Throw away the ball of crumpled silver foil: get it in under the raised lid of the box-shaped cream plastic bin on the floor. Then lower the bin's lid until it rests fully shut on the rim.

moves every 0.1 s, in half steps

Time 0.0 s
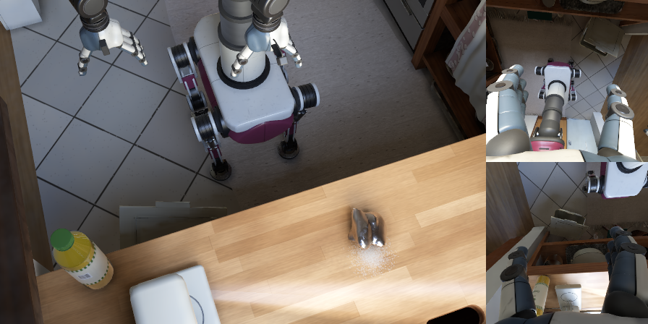C564 R419778451500600500595500531126t500425645i523574647m500574647r477574647e466668489 L512770442500600500405500469126t500576645i523426647m500426647r477426647e571694492

hold
R509502493498498496500 L512502503
R522506484495492492500 L533506507
R541512470491486487500 L559508510
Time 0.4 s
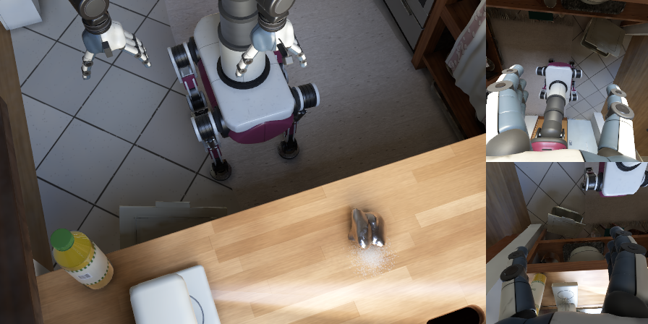C564 R422779448503600498594498535126t500425645i523574647m500574647r477574647e465668489 L516771443500600500405500469126t500576645i523426647m500426647r477426647e574694493

R558516458488484481500 L582512514
R567518451485480475500 L596514516
R573518448481478474500e431488493 L602516518
R579516446479478474500e423492490 L605514519
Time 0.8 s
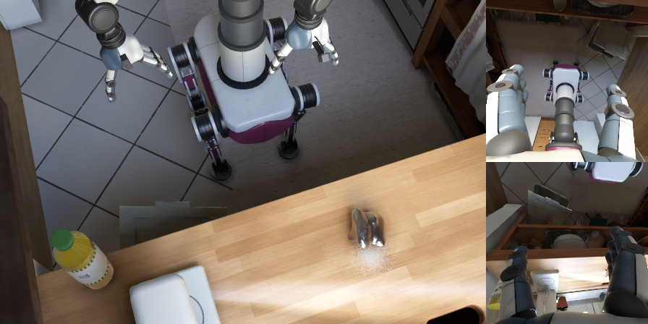C564 R437783438521597489586487549126t500425645i523574647m500574647r477574647e455666487 L537774446500600500405499469126t500576645i523426647m500426647r477426647e590694499

R581516445479478474500 L607514519
R583514447479480474500 L606516517
R583512447477482474500 L604516517
R585508449475482474500 L604516517
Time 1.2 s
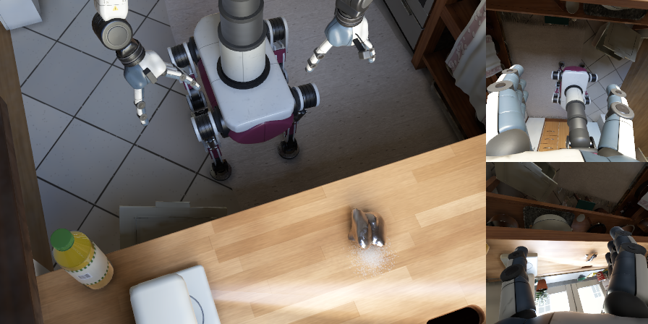C564 R455785426540589479575481563126t500425645i523574647m500574647r477574647e440667483 L559777450499600500405499469126t500576645i523426647m500426647r477426647e606697509

R585504451473482473500e392530467 L605516519
R587502451473484473500e383544462 L602516518
R591498450473486475500e381562456 L594514516
R593492450475488474500e387576453 L584512513
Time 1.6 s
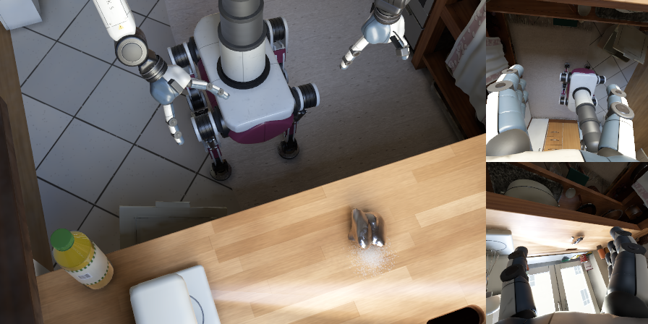C564 R475785415558575470564481575126t500425645i523574647m500574647r477574647e419675474 L580780454499600500405499469126t500576645i523426647m500426647r477426647e618702519

R594486452477488474500e392594449 L572510513
R594482454477488474500e402612446 L555508510
R596476454479490476500e412630445 L541506508
R594472456482492478500e428646445 L524504503
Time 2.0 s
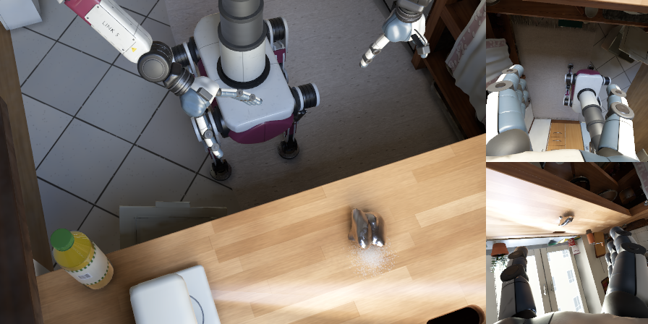C564 R496781406572560465554483582126t500425645i523574647m500574647r477574647e401696463 L591782456500600500405500469126t500576645i523426647m500426647r477426647e624705526

R590466454482496482500e458638448 L510502501
R588462457487502487500e495610450
R590456458487510493500e529574453
R593454462490516497500e556540456
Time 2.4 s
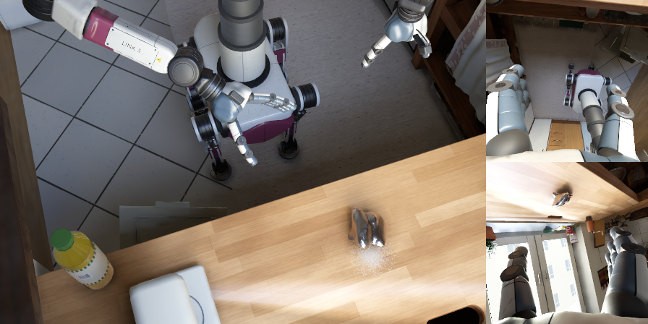C564 R515773397575552458555487582126t500425645i523574647m500574647r477574647e401717452 L592782456500600500405500469126t500576645i523426647m500426647r477426647e624705526

R595452466494522503500e578510460
R597450468499528508500e605482465
R598448472501530514500e626460475
R598444474504532518500e638444490
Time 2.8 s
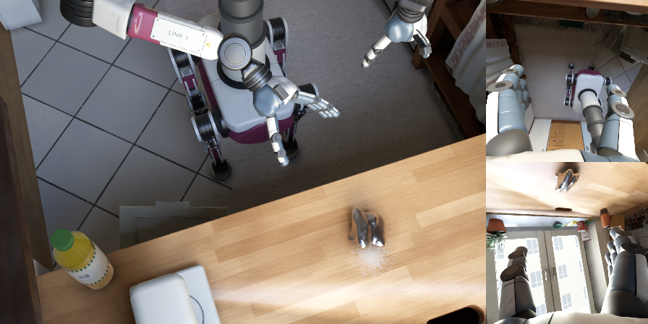C564 R535762390561557445571492570126t500425645i523574647m500574647r477574647e421714445 L592782456500600500405500469126t500576645i523426647m500426647r477426647e624705526

R594442476508532521500e647444503
R588444477512528523500e646456515
R584444479514522521500e645476519
R575450482516518518500e631494523
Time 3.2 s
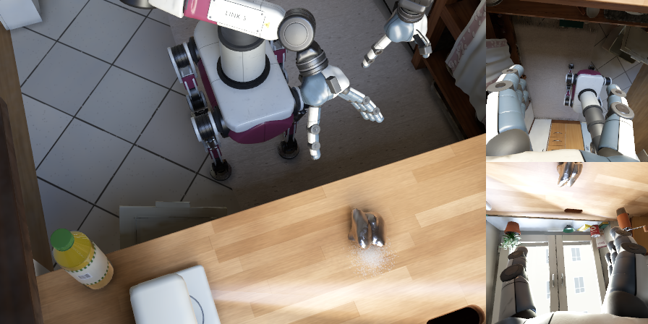C564 R553751385541570441583498555126t500425645i523574647m500574647r477574647e451705447 L592782456500600500405500469126t500576645i523426647m500426647r477426647e624705526

R565456487516512516500
R549466491513508513500
R537474492509506507500
R521482494504504504500
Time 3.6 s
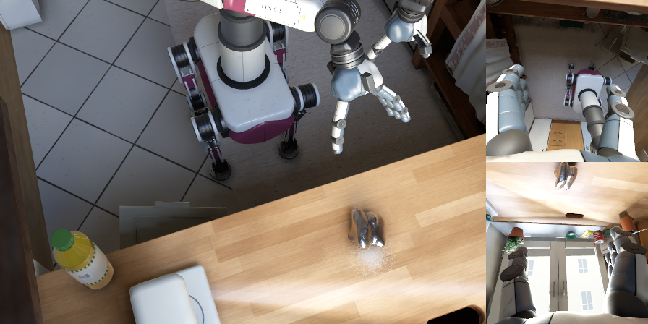C564 R562744383531578447586500550126t500425645i523574647m500574647r477574647e473708453 L592782456500600500405500469126t500576645i523426647m500426647r477426647e624705526

hold
R502498498
hold
hold
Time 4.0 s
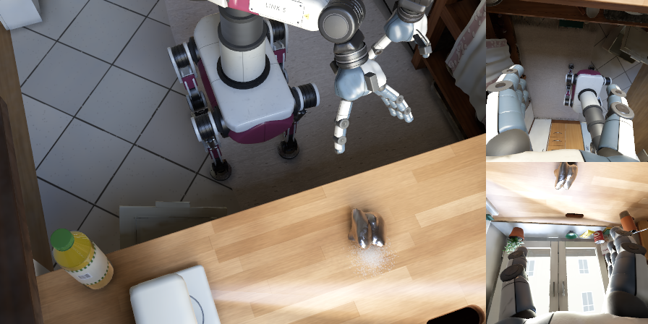C564 R563744383531579447587500550126t500425645i523574647m500574647r477574647e476708454 L592782456500600500405500469126t500576645i523426647m500426647r477426647e624705526

hold
R500504500 L500502500
R500510500e502500504 L500508498e498504498
R500518500e503502508 L500518498e498514498
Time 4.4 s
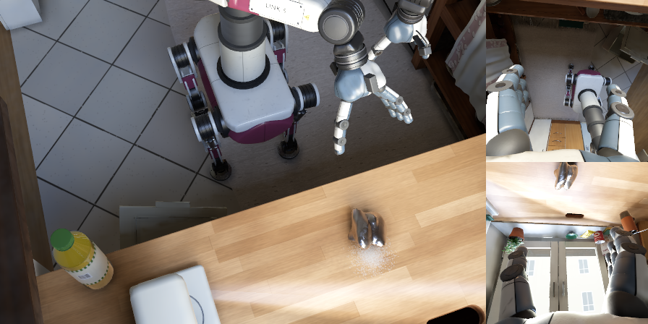C564 R563745383531579446587500550126t500425645i523574647m500574647r477574647e476708454 L592783456500600500405500469126t500576645i523426647m500426647r477426647e624705526

R500526500e505510510 L500528500e500526500
R500534500e505518508 L502536500e502536500
R500544500e502526504 L502542500e506544497
R500552498502500500500e502530500 L500550500e508550495
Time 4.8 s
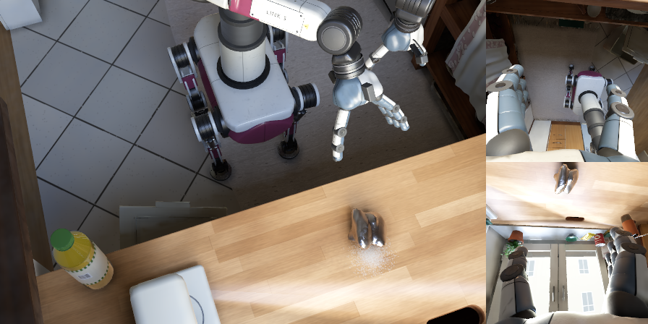C564 R563754383531579447587500550126t500425645i523574647m500574647r477574647e477712455 L592791456500600500405500469126t500576645i523426647m500426647r477426647e625713526

R500560498e502532498 L500558500502500500500e507552491
R502564498e502532496 L500562498e509554489
R502560498e499530494 L500558498e511552491
R500552498502500502500e499528492 L500550500e511550493
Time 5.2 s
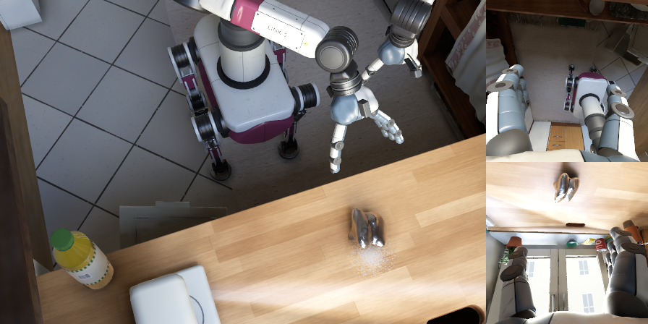C564 R563767382531579447587500550126t500425645i523574647m500574647r477574647e477718455 L592804455500600501405500469126t500576645i523426647m500426647r477426647e626724524

R500540498e499524492 L500540500e510544495
R500540498e499524492 L500540500502500502500e509540493
R500548498e497524488 L500546500e511546491
R500544498e497522488 L502542498e513546493
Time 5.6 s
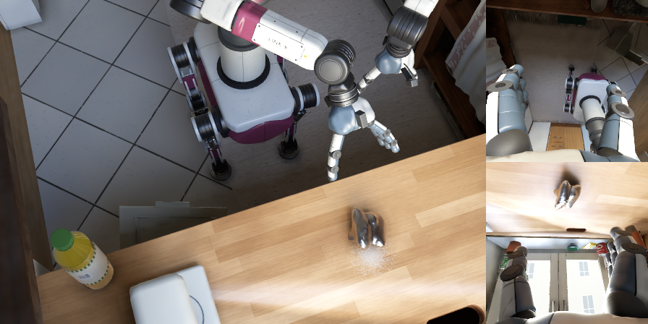C564 R563776382530580448587500550126t500425645i523574647m500574647r477574647e477724453 L592813455499600502405500469126t500576645i523426647m500426647r477426647e629733522

R502542498502500500500e497522488 L502542498e515546492
R500540500e499520490 L500538500e513542491
R502544498e499520488 L500542500e513546491
R500548498e499522488 L500544500e515546488
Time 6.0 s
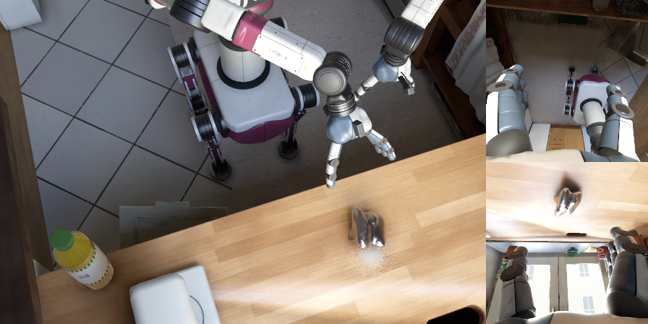C564 R563786382530580448587499550126t500425645i523574647m500574647r477574647e476728450 L592822455499600502405500469126t500576645i523426647m500426647r477426647e632743520

R502544498e499520488 L500542498e517548488
R500540500e499518488 L500540498502500500500e515544488
R500530500e499516490 L500532500e513538491
R500536500e501518490 L498536502e515544490
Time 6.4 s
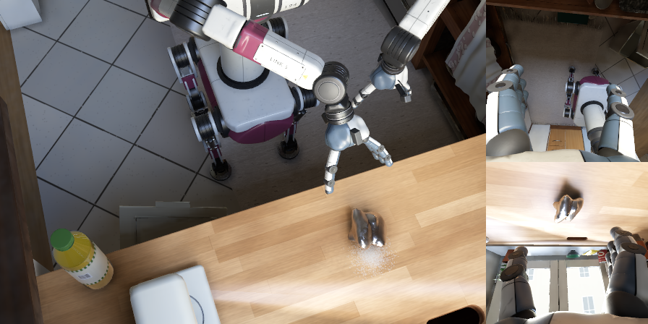C564 R563793382530580448587499550126t500425645i523574647m500574647r477574647e476732448 L592830455499600502405500469126t500576645i523426647m500426647r477426647e635752518

R500542500502500502500e501522488 L500540500e519548488
R500542498e499522488 L502542498e519552490
R498538500e499522488 L500540500e519552490
R498540502e494526484 L498542502e519554490
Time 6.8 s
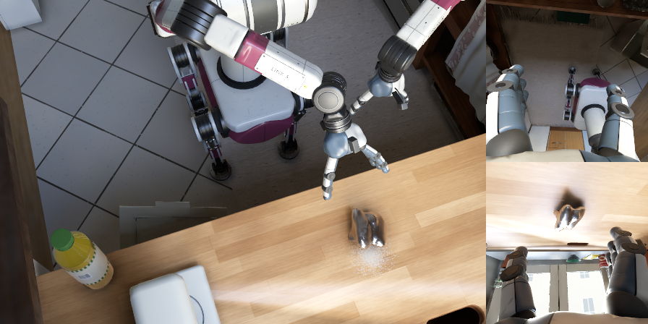C564 R563803382530580449587500550126t500425645i523574647m500574647r477574647e476736445 L592839455499600502405500469126t500576645i523426647m500426647r477426647e639763516

R500544502e489534475 L500542500e519556490
R500546502e479550454 L500544500500500500500e519558490
R500540504e469564435 L500542500e519558490
R498534502498500500500e467572429 L498538502e517556490
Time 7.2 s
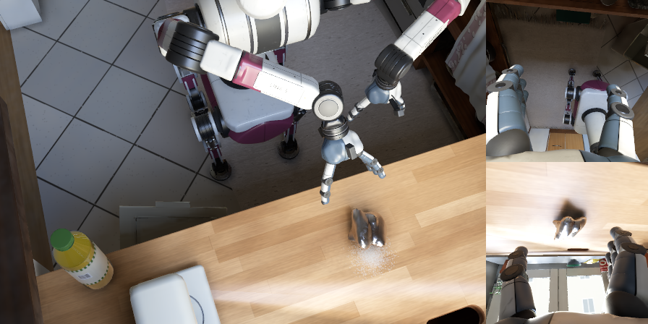C564 R563812382530580449587500550126t500425645i523574647m500574647r477574647e472746436 L592848455499600502405500469126t500576645i523426647m500426647r477426647e643775514

R500532502498500498500e471574433 L498536502498500500500e517558490
R500528502498500498500e478570440 L500534500e519560492
R500520502e483560453 L500526500e515556490
R498514502498500500500e490548465 L500518502500500498500e513546493
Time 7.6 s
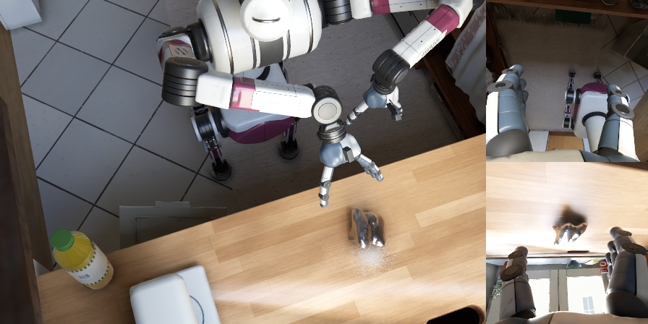C564 R563817383531579447587500550126t500425645i523574647m500574647r477574647e466761424 L592854456499600501405500469126t500576645i523426647m500426647r477426647e647787512

R498508502498500500500e494530479 L500512502e507530493
R500498502e495510492 L500504500498500500500
R500496504
hold
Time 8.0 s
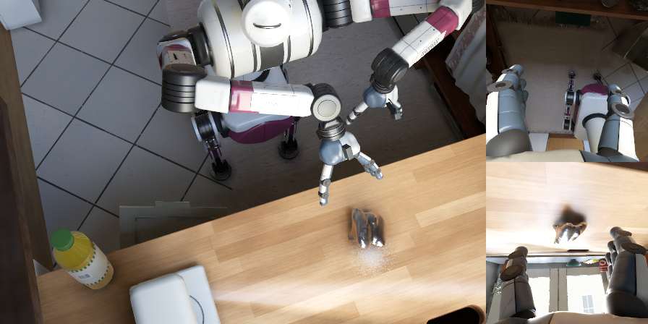C564 R562816384531579446587500550126t500425645i523574647m500574647r477574647e465764421 L592854456500600499405500469126t500576645i523426647m500426647r477426647e648791512

hold
hold
R509508489506506501500e519520488
R520516476512514503500e536540478
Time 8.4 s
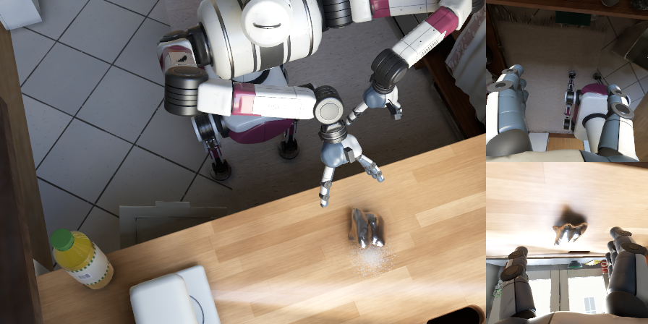C564 R564817382529581448588499547126t500425645i523574647m500574647r477574647e467765420 L592854456500600499405500469126t500576645i523426647m500426647r477426647e648791512

R530528463519520504500e553562470
R534530456523522504500e568560479 L500500500
R533532454523524504500e580552494
R535536452523524504500
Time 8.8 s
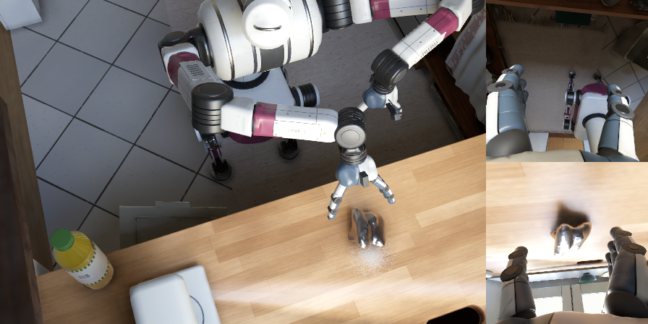C564 R570824373518589459595495532126t500425645i523574647m500574647r477574647e481777417 L592855456500600500405500469126t500576645i523426647m500426647r477426647e648792512

R531544455519522504500
R526550457514516503500
R518552464508510501500
R513550470504508502500
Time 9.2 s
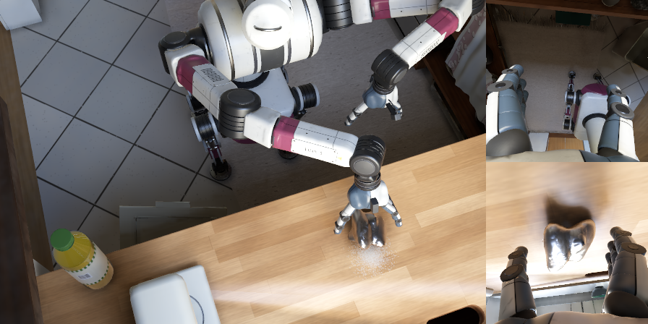C564 R575834365512594467598495521126t500425645i523574647m500574647r477574647e496788419 L592855456500600500405500469126t500576645i523426647m500426647r477426647e648792512

R508538479502504500500
R505526485502502500500
R501514492
L500502500
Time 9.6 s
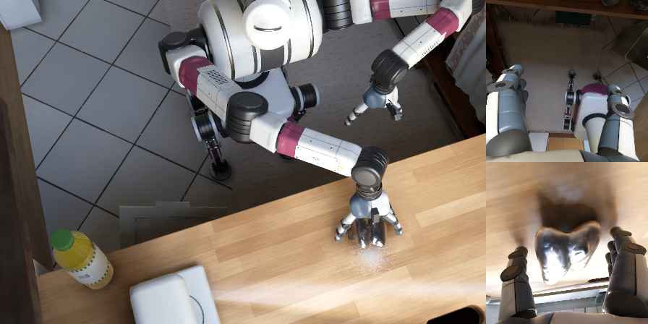C564 R576839362511594468598495519126t500425645i523574647m500574647r477574647e500793420 L592855456500600500405500469126t500576645i523426647m500426647r477426647e648792512

hold
R500500498
hold
hold
Rt500504500i500496500m500496500r500496500
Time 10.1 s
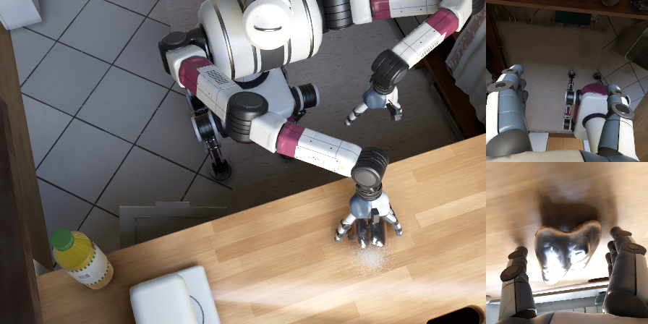C564 R576839362511594468598495519126t500425645i523574647m500574647r477574647e500793420 L592855456500600500405500469126t500576645i523426647m500426647r477426647e648792512

Rt500505500i500495500m500495500r500495500
hold
Rt500503500i500496500m500496500r500496500
Rt500503500i500496500m500496500r500496500
Rt500503500i500496500m500496500r500496500
Rt500503500i500496500m500496500r500496500
Rt500503500i500496500m500496500r500496500
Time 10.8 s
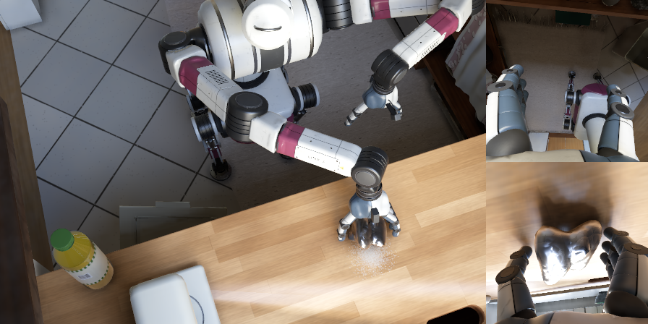C564 R576839362511594468598495519112t500433645i523563647m500563647r477563647e500793420 L592855456500600500405500469126t500576645i523426647m500426647r477426647e648792512

Rt500503500i500496500m500496500r500496500
Rt500503500i500496500m500496500r500496500
Rt500503500i500496500m500496500r500496500
Rt500503500i500496500m500496500r500496500
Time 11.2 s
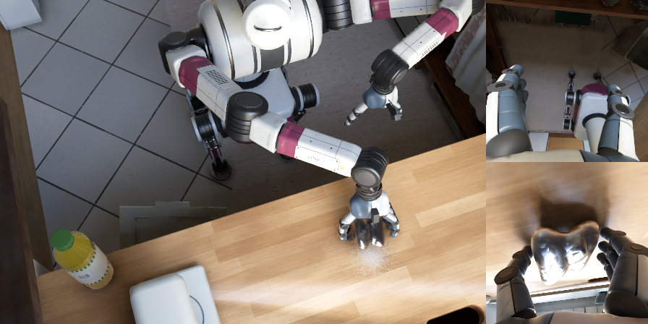C564 R576839362511594468598495519104t500437646i523558647m500558647r477558647e500793420 L592855456500600500405500469126t500576645i523426647m500426647r477426647e648792512

Rt500504500i500496500m500496500r500496500
Ri500496500m500496500r500496500
Rt500499500i500501500m500496500r500496500
Rm500496500r500496500
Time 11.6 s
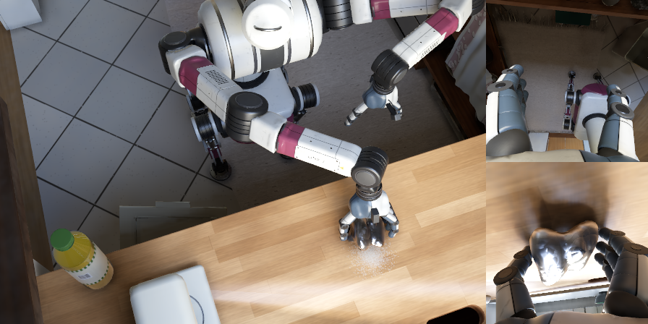C564 R576839362511594468598495519100t500437645i523557647m500554647r477554647e500793420 L592855456500600500405500469126t500576645i523426647m500426647r477426647e648792512

Rm500501500r500496500
Rm500501500r500496500
Rr500496500
Rr500496500
Rr500496500
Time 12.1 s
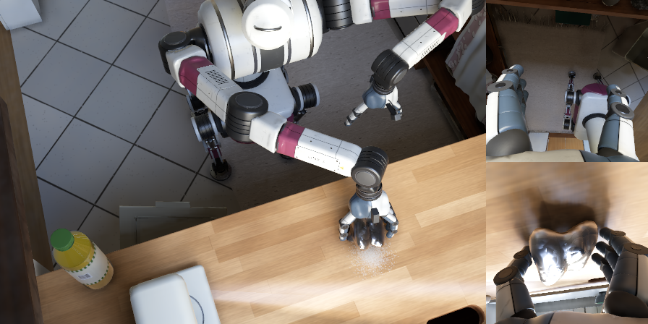C564 R576839362511594468598495519101t500436645i523558647m500555647r477548647e500793420 L592855456500600500405500469126t500576645i523426647m500426647r477426647e648792512

Rr500495500
Rr500495500
Rt500504500r500500499
Rt500508500i500499500m500499500r500499500
hold
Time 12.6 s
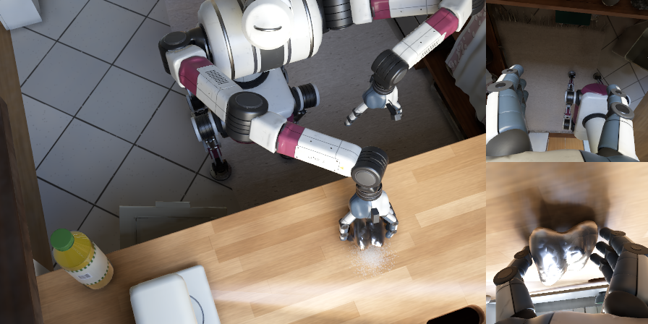C564 R576839362511594468598495519099t500438645i523558647m500555647r477547646e500793420 L592855456500600500405500469126t500576645i523426647m500426647r477426647e648792512

Ri500498500m500497500r500496500
hold
hold
hold
R496482504
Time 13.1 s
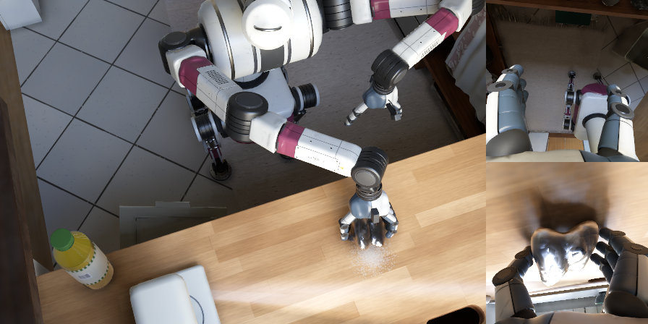C564 R576839362511594468598495519097t500439645i523557647m500554647r477547646e500793420 L592855456500600500405500469126t500576645i523426647m500426647r477426647e648792512

R493464509
R489450513
R488446515
R489452513
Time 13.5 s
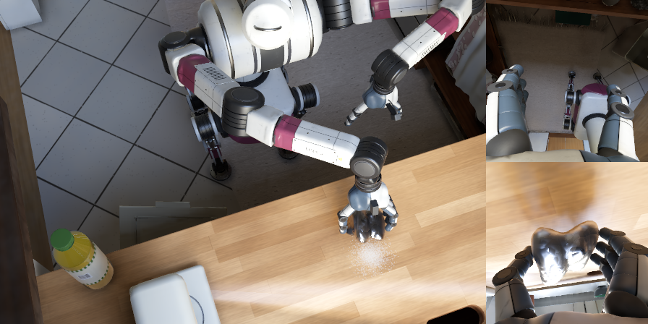C564 R574830364512594467598495519097t500440645i523557647m500554647r477547646e498787420 L592855456500600500405500469126t500576645i523426647m500426647r477426647e648792512

R491462509
R494478505
hold
hold
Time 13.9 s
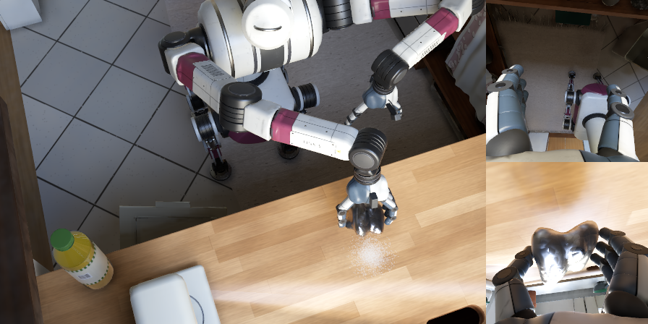C564 R573825366512594468598495519097t500440645i523557647m500554647r477547646e497784421 L592855456500600500405500469126t500576645i523426647m500426647r477426647e648792512

hold
R472498505506496495500e455496473
R441492512513492491500
R412486521517490486500
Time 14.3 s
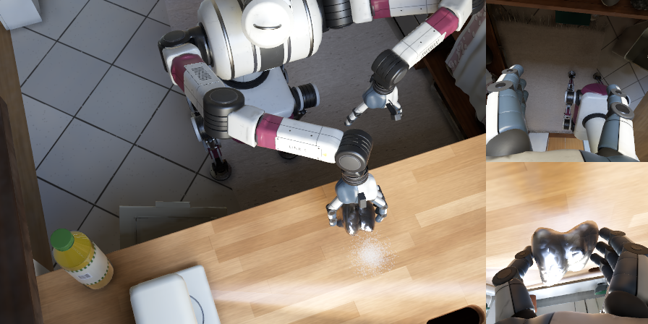C564 R565824367517595473597489522097t500440645i523557647m500554647r477547646e487783416 L592855456500600500405500469126t500576645i523426647m500426647r477426647e648791512

R401486534519488486500
R396488541520488484500e350498465
R392490543520488484500e353510477
R392494543518490484500e358522487
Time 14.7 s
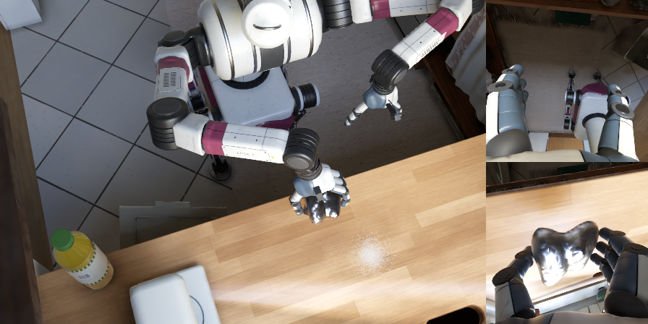C564 R543821376530595487593475528097t500440645i523557647m500554647r477547646e456782409 L592855456500600500405500469126t500576645i523426647m500426647r477426647e648791512

R392498545517490486500
R392504547517490486500
R395506549515492486500
R397508553515492486500
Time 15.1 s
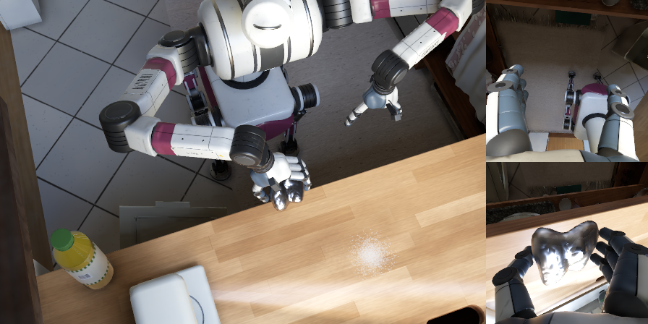C564 R521822386540591497587462531097t500440645i523557647m500554647r477547646e427787411 L592855456500600500405500469126t500576645i523426647m500426647r477426647e648791512

R399512555513492489500e385542534
R399520555513492491500e391550539
R401528553511494491500
R405538552511494491500
